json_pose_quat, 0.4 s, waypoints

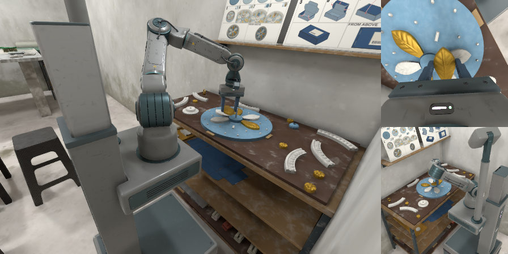R 473 18 104, 0 0 -100, -81 58 0, 54. Base. Camera -199 -502 458, 55 68 -49, 78 -62 2
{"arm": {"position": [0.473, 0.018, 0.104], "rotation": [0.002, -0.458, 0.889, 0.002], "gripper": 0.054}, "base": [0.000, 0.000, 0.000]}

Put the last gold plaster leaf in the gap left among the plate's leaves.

{"arm": {"position": [0.451, -0.029, 0.081], "rotation": [0.002, -0.324, 0.946, 0.000], "gripper": 0.044}}
